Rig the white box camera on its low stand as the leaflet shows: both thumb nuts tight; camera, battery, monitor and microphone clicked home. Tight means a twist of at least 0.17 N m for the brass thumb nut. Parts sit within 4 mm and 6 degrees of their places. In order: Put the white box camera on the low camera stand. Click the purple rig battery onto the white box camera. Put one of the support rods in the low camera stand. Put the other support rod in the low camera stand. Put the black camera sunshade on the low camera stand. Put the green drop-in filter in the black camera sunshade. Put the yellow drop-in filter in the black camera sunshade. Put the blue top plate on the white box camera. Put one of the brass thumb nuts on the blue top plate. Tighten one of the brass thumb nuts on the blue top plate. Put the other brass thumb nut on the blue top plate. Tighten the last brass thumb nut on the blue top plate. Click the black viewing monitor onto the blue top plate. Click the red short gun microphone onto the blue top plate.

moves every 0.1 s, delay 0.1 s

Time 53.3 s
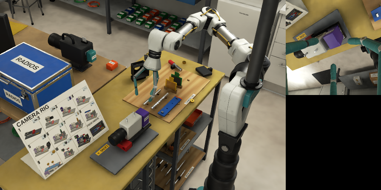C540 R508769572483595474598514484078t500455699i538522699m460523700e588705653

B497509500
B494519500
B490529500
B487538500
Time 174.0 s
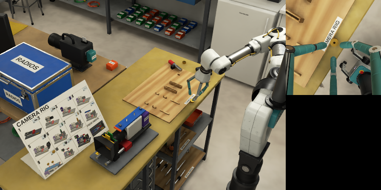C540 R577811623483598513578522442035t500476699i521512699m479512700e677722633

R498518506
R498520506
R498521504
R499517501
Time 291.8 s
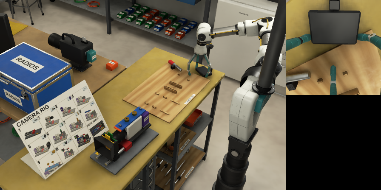C540 R591820693496600492493492401105t500437699i557534700m458524700e669718654

Rm510494500
Rm511494500
Rt500503500i497497500m502499499
Rt500505500i494496500m501499499
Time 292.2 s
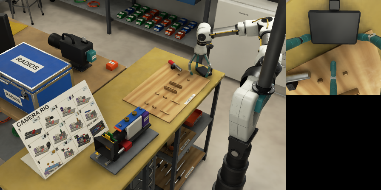C540 R591820693496600492493492401096t500438699i556533699m469518699e669718654

Rt500507500i493495500m501499499
Ri493495500
R500497498
R500494498i494494500
R500490498
R500483498
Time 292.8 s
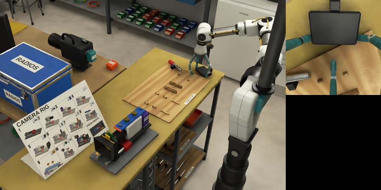C540 R591819693496600492493492401093t500439699i554534699m471517699e670718654

R500476498499500500500
R500470498
R501467498
R500465498
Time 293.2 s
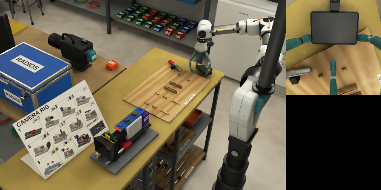C540 R591813693496600491493491401093t500439699i554534699m471517699e671717653

R501465498500500500500i495493501
R500465498
R501467499
R500473499500500501500
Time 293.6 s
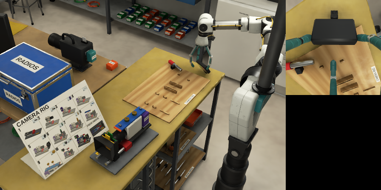C540 R591802693495599491493491401093t500439699i555534700m471517699e673716653

R500479499
hold
R500493498
R500496498500500499500
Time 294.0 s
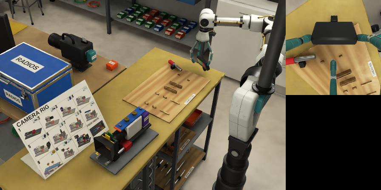C540 R591797693494599491493490401093t500439699i555533700m471517699e674715652

hold
hold
hold
R494496496503502501500t500508500i492490500m504498499
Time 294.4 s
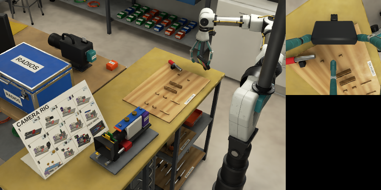C540 R591796693495599491493490401093t500439699i555533700m471517699e674715652

R486494492506504503500t500516500i481484499m513492497
R472490486512507506500t500526498i469477497m523487493
R459487480517510509500t500528498i466474496m522488493
R448484475521512512500i470470496m513493496
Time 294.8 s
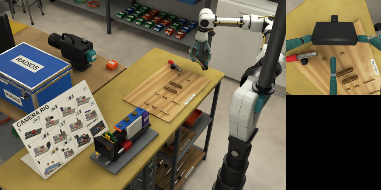C540 R585795692491600498488497401075t500443699i549537700m489506693e675715652

R440483471523514515500i474465495m503498499e496498501
R437482469522514517500t500526497i476464495
R436481466520514519500
R439480461515513519500i477464495
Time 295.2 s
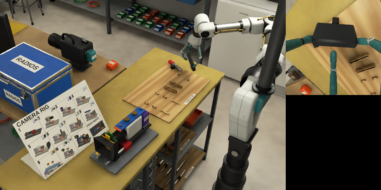C540 R566790685478595525473518406069t500443699i548538700m496502691e672714653

R444480455511512519500
R450479450505512518500
R455478445501511516500i476463495e471492506
R458477443496510514500e469487505
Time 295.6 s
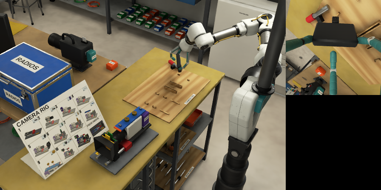C540 R548784673465585539456522413069t500443699i550537699m496502691e662713655

R459477442493509512500
R459476442490509511500
R459477442489508510500
R459476442488508510500t499526498i475463495
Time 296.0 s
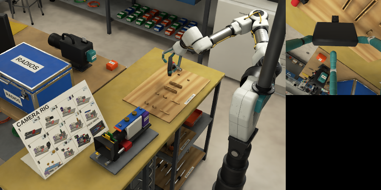C540 R534777655458583537445509417070t500443699i551536699m496502691e649708656

R459477442488507509500e460487499
R459476442488507509500e459485497
R459476443488507508500e458484495
R459476442487507508500e457486493
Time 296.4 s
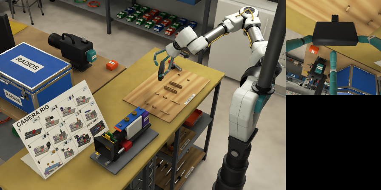C540 R521770637453583530438493422070t500443699i552535699m496502691e635703656

R458476442487507507500e455487491
R458477442488508506500e452486488
R459477441488508505500e450484484
R463476440490509503500
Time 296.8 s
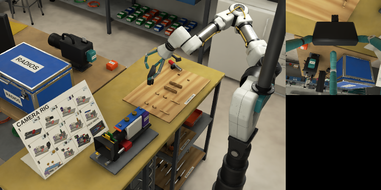C540 R508763619449583523433478429070t500443699i553535699m496502691e619698652

R469477437491510501500
R478478434493511500500t499526498i474464496
R486479431495512499500
R492480428497513499500e449473461
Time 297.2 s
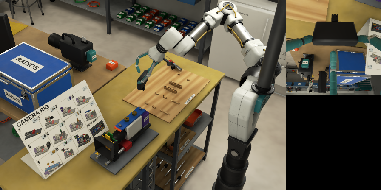C540 R498757600450584521426471439071t500443699i553535699m496502691e601692643

R496480427500514499500e448469453
R498483428502514499500e449469447
R499487433504514499500
R500494446504512500500
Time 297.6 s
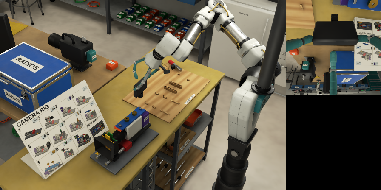C540 R497751578455585527417472451071t500443699i554535699m496502691e585682627

R500501461503509500500
R501506477
R501508489
hold
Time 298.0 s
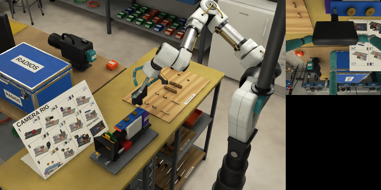C540 R497751567458584535413473459071t500443699i554535699m496502691e577680618

hold
hold
hold
R501500498
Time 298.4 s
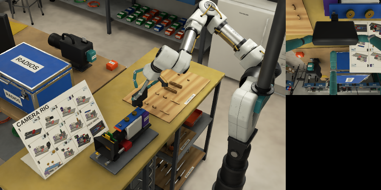C540 R497753567458584534413473459071t500443699i554535699m496502691e577680618

R501501498
R502503499
R503505499499500500500
R503506499
R502506499
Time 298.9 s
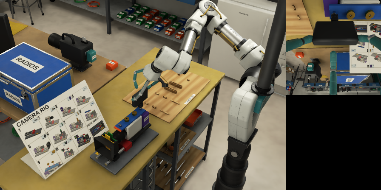C540 R497754567458584534413473459071t500443699i554535699m496502691e577681619

R501506499
R501506498
R501505498
R501504498
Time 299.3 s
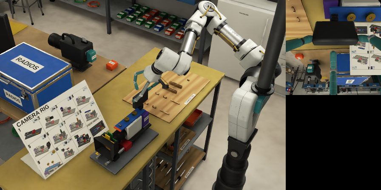C540 R498756567458584534413473459071t500443699i554535699m496502691e577682619

hold
hold
hold
hold
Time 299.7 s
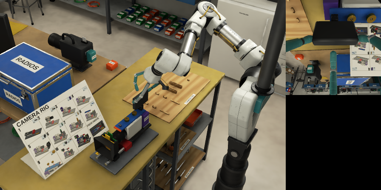C540 R498757567458584534413473459071t500443699i554535699m496502691e576683619

R500501498
R500504498
R501508498
R501510497
R502512497
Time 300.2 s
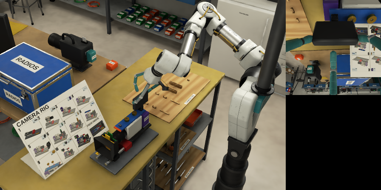C540 R498759567458584534413473459071t500443699i553535699m496502691e576683619

R502514497
R501514497
Ri466475496
hold
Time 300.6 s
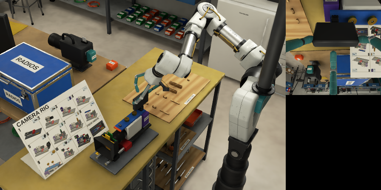C540 R499760567458584534413473458069t500445698i551538699m496502691e576684619

hold
hold
hold
R498507498
R498505498
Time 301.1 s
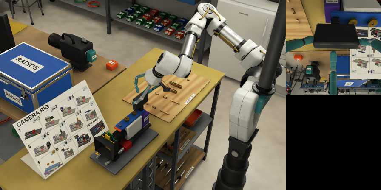C540 R499760566458584533414474457068t500446698i548541699m496502691e575684619

R498500498
R497497499
R497494499
R498493499e503496501
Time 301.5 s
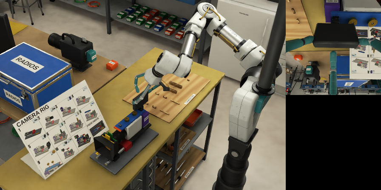C540 R498759566458585533413474457069t500445699i549539699m496502691e576684619

Re503496501
Ri469475497
R499495499
hold
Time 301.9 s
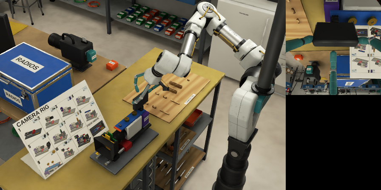C540 R498759566458584533413474458069t500444699i550538699m496502691e576683619

hold
R499498498500501500500i467476497
R500501498500500500500t500519499i475482498
Rt500506500i492494500
Rt500499500i501500500
Rt500499500i502500500m499501500
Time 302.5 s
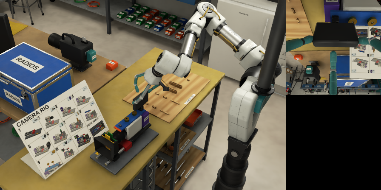C540 R498759566458584533414474457070t500443699i550539699m496502691e576683619

Rt500498500i502500500m498501500
Rt500498500i502500500m497502500
Rt500495500i505501500m491505502
Rt500489500i511501500m477513506
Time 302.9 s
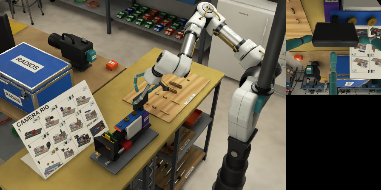C540 R498759566458585533413474458079t500439699i554540699m492505692e576684619

Rt500487501i515502501m467519507
Rt500489501i514502501m466520505
Rt500496500i507501500m473516502
Rt500501500i500499500m481511501
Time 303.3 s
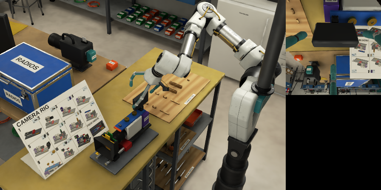C540 R498760566458584533413474458131t500425700i571542700m450529700e576684619

Rt500503500i497498500m489506500
Rt500504500i497497500
Ri497497500
Rt500502500i496497500
Ri496498500
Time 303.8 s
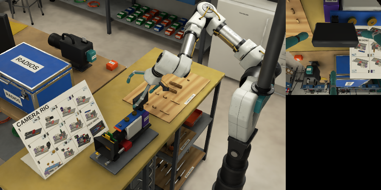C540 R498760566458584533413474458131t500430699i565538700m440535700e576684619

Ri496498500
Ri496498500
R501496498i497498500
R502492497
R504484495
R506477494
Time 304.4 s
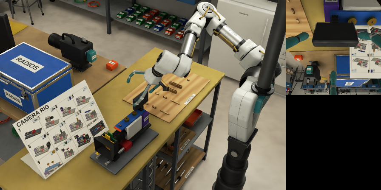C540 R498758566458585533413474458127t500430699i561535700m440535700e576683619

R507471493
R509468495
R511470503498500502500e518487510
R514476515495500503500t500498500i501501500m498501500e529494525
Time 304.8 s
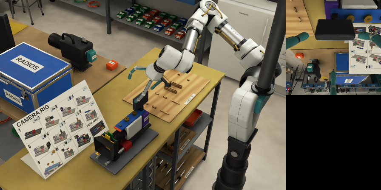C540 R501750565458584533413473458127t500430699i561535700m440535700e579678619

R519485534490501505500e545507545
R523494551487502506500t500498500i502501500m498501500e560521561
R526501563485503507500e571531566
R527506568486504507500t500498500i502501500m498501500
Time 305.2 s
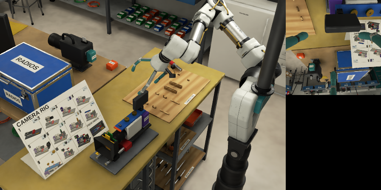C540 R506746575454585525415465462131t500428700i562536700m438536700e595682635

R527511568489507506500m498501500
R526517565492509505500t500497500i502501500m497502500
R524522562494511503500i502501500
R523526561496513502500t500497500i503502500m498501500e555531524
